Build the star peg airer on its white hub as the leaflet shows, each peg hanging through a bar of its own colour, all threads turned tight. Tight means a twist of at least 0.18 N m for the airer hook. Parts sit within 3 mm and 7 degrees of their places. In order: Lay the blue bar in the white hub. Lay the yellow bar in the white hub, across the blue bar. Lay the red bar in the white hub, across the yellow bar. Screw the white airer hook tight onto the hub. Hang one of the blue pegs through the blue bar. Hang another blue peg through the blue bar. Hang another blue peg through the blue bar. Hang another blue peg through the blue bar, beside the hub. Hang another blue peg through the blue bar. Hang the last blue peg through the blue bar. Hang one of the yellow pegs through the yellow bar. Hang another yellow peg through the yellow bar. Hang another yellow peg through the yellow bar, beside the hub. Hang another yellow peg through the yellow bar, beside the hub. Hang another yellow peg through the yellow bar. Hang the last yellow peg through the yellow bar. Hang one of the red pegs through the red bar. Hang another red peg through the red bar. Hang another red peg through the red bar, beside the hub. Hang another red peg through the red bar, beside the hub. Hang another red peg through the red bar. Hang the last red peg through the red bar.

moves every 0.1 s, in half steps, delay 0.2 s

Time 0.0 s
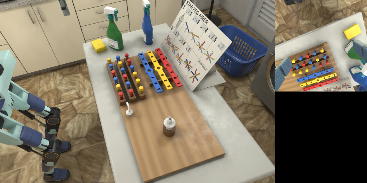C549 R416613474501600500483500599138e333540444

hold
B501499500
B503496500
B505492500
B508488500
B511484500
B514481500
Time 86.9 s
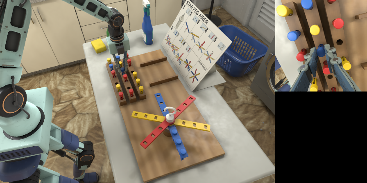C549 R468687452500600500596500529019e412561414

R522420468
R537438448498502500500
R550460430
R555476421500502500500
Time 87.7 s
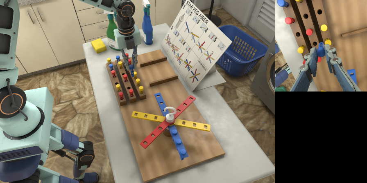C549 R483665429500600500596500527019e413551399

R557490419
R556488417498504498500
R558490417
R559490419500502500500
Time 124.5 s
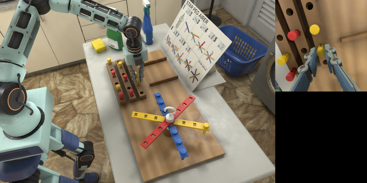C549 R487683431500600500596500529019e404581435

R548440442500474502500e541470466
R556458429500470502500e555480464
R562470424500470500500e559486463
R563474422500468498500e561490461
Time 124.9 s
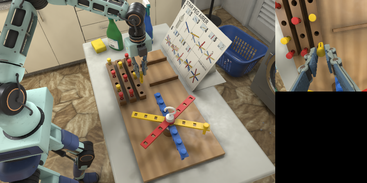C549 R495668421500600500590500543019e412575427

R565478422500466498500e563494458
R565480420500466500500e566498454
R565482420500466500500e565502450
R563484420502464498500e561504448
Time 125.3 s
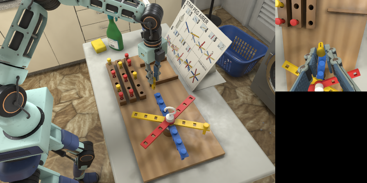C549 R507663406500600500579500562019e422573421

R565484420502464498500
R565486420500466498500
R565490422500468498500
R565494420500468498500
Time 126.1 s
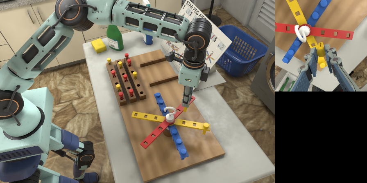C549 R535658369499600499537501593019e451580394

R512522488500492498500
R504508497
hold
hold
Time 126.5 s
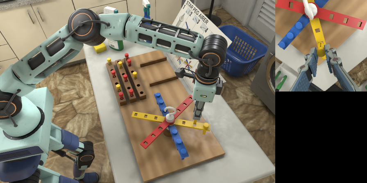C549 R542663361500600500526500597019e458587386

hold
hold
R500504500
R500510502
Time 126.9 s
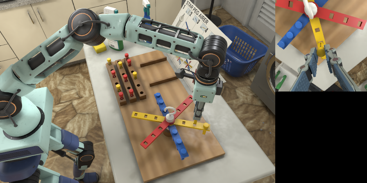C549 R542663361500600500526500597019e458586386

R500518502
R500524500
R500532500
R500540500
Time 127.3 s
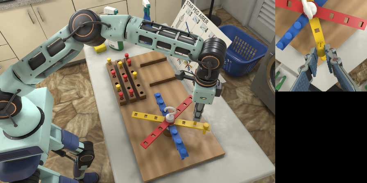C549 R542666361500600500526500597019e458587387

R500544500
R500542500
R500532500
R500522500
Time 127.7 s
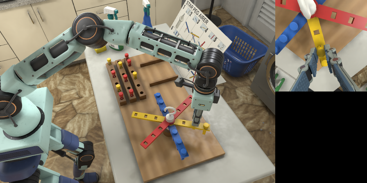C549 R542676361500600500526500597019e460591388

hold
hold
hold
R500500500
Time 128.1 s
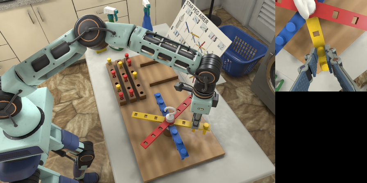C549 R542679361500600500526500597019e460592388

R500500500500502500517
hold
hold
hold
R500496500
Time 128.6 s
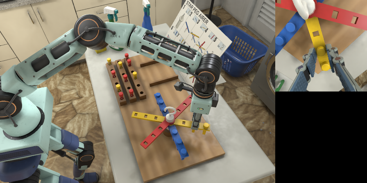C549 R542679361500600500527500596032e460592388

R498468502500502500500
R497438507500508500500e487478506
R486428530500514500500
R474438556498520500500
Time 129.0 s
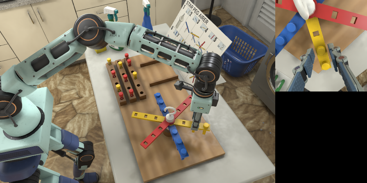C549 R542674361500600500528500596036e459589388

R459464575498522500500
R448492583500524502500
R435506578500526502500e441476567
R427508569498526502500e435476566
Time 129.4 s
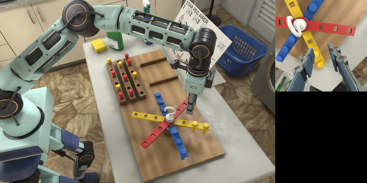C549 R536664372501600500540500592036e452583396

R419506567500528502500e428472561
R416506561500528502500
R413508557498528502500
R413508555498528502500
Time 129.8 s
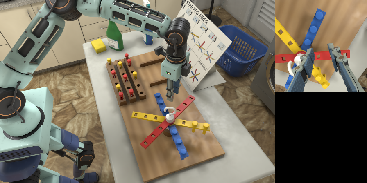C549 R518665390501600500561499580036e433575413

R415506553500528500500
R413506551500528502500e418484536
R411508552498528502500e418492534
R411510552498528502500e417492528
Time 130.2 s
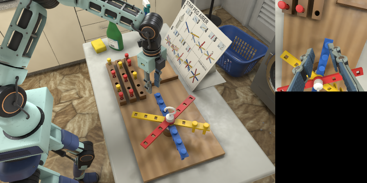C549 R499667402501600500576499564036e415569422

R410514550500526502500e416494522
R412518547500526502500
R416530549498524502500
R420540546498524502500
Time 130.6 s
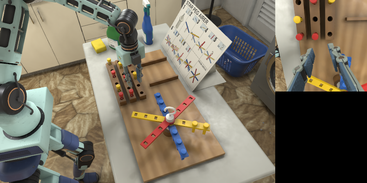C549 R480669414501600500588499547036e396568427

R438554533500520502500
R462562520500516502500e481528525
R483560509e500530524
R494546503500502500500
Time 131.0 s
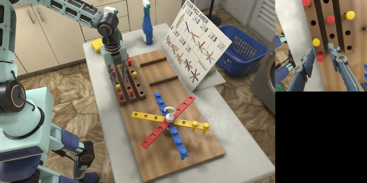C549 R465678422500600500594500533036e386570430

R500524500
R500506500
R500500500
R500500500
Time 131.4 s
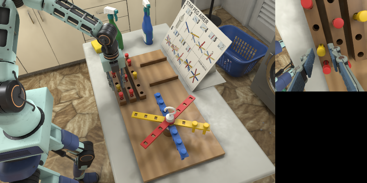C549 R463688423500600500596500529036e387575434

R500500500500500500464
hold
hold
hold
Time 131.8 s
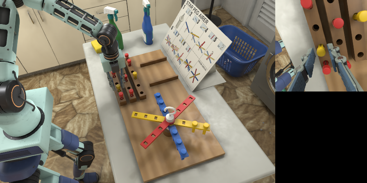C549 R463688423500600500596500529028e387575434

hold
hold
R500494500
R500468500
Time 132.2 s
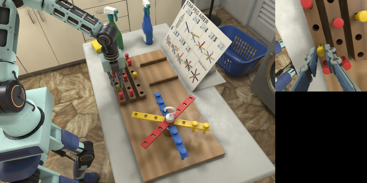C549 R463688423500600500596500529019e387575434

R502438500
R515422492500492500500e493468477
R531422479500484502500e513470476
R554438466500478502500e541476476
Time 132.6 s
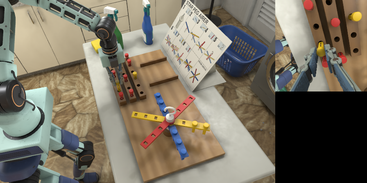C549 R463678423501600500595499530019e385571431

R572456453500474502500e566484478
R581470446500474500500
R583480443500472500500
R585484443500470498500
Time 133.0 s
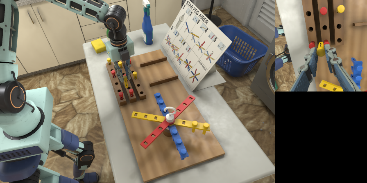C549 R476666414499600500589501546019e393566426

R585484443502470498500
R583484443502468498500e577508470
R581486444500468498500
R582486441500468498500
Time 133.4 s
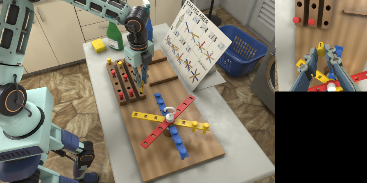C549 R494662401499600500576500565019e411565420

R582484439502470498500
R580484438502470498500
R578486440500470498500e570524455
R575486436500472498500e570528453
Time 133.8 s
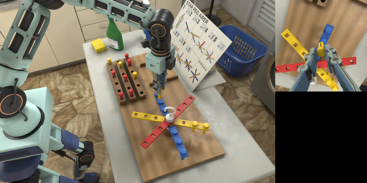C549 R512658388499600500558500581019e428568411

R573486431500472498500e567528446
R557498423502472498500e556522443
R535516424502476498500
R518534447500482498500
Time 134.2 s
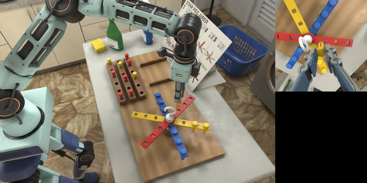C549 R529656371499600500536501593019e447576397

R507544477500488498500
R501530496500494498500
hold
hold
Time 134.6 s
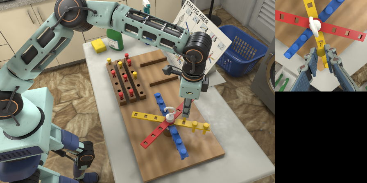C549 R532663364500600500526500596019e450578393

hold
hold
R500506498
R500512498
R500518498
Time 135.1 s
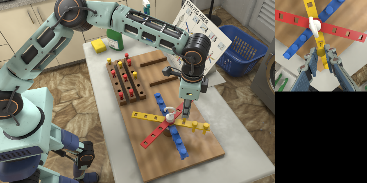C549 R532664363500600500526500596019e450578393

R498524498
R500534500
R500540502
R500544500e510522511
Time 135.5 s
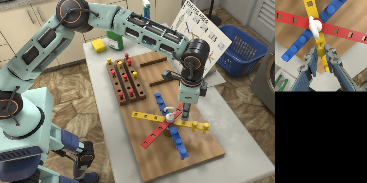C549 R532668363500600500526500596019e451579393

R500542500e509522509
R500534502
R500522500
hold
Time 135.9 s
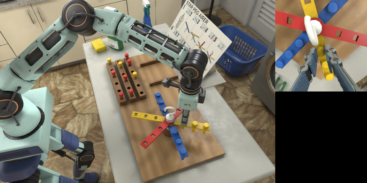C549 R532677363500600500526500596019e453583394

R500502500
hold
hold
R500500500500500500517
hold
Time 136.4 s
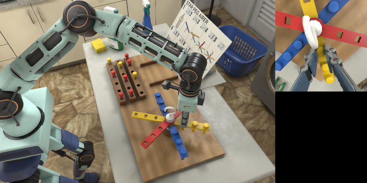C549 R532679363500600500526500596019e453584395

hold
hold
hold
hold
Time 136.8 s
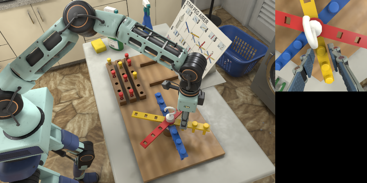C549 R532679363500600500526500597036e453584395

R500482500500502500500
R500448502500506500500
R505428519500512500500
R513430547500520502500
R507456572498524502500
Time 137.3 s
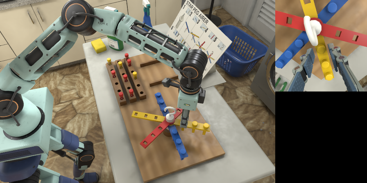C549 R532674363500600500528500596037e452582394

R485488587498526500500e471500551
R461508595500528500500e457496565
R447512595500530500500e447490564
R442512587500530500500e442486559
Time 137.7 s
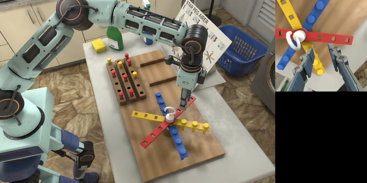C549 R531665380500600500547500588037e445580404

R436512586500532502500e439488555
R434512587500532502500e437490554
R434512585500532500500e435494550
R433512583500530500500e434496546
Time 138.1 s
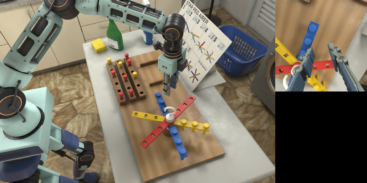C549 R520667398500600500564500577037e435578414

R431512581500530502500e435500542
R433512581500530502500
R433516581500530502500
R431520581500528502500
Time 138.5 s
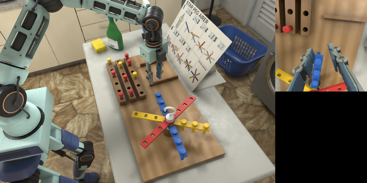C549 R505670417501600500581499559037e420576425

R431528579498528502500e439518535
R442538569498524500500e448526534
R456552555500520500500e464528530
R471556537502516502500e483528523
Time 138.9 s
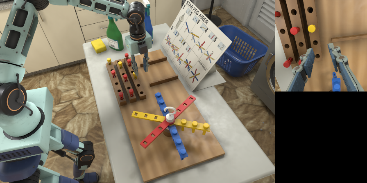C549 R490674435500600500592500540037e406578432

R488552514
R496538503
R500518498
hold
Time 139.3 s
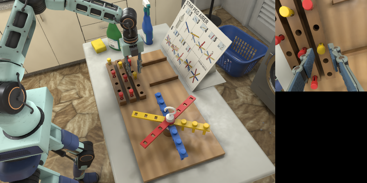C549 R483687443500600500596500529037e402585438

hold
hold
R500498500500500498463
hold
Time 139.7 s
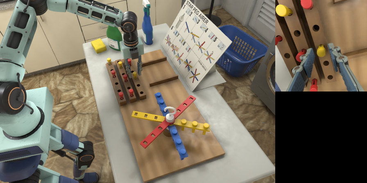C549 R483688443500600500596500529037e402585438

hold
hold
hold
hold
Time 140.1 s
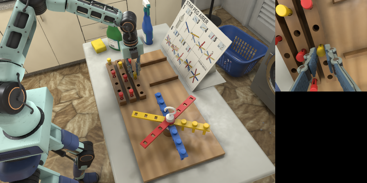C549 R483688443500600500596499529020e401585438

R500482502
R500448502
R504424487500494502500
R511418462500482502500e502458471
